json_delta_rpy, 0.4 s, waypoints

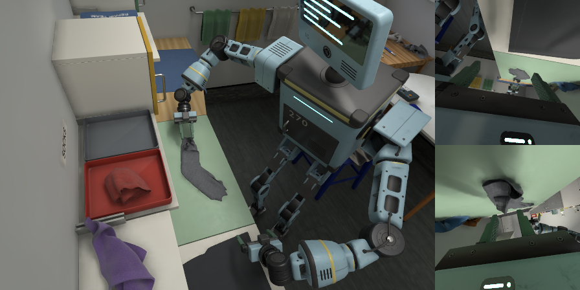R 386 -427 59, 41 75 -51, -88 48 0, 40. L 502 134 79, -36 -66 -67, 88 -48 0, 110. Base. Camera 923 271 1012, -49 -45 -75, -75 66 10

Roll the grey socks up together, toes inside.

{"right": {"position": {"x": -4.3, "y": -11.9, "z": 4.8}, "rotation": {"roll": -1.9, "pitch": 0.6, "yaw": -0.9}}, "left": {"position": {"x": 0.0, "y": 0.0, "z": -0.2}}, "base": {"forward": 0.1, "left": -0.1, "turn_left": 0.0}}
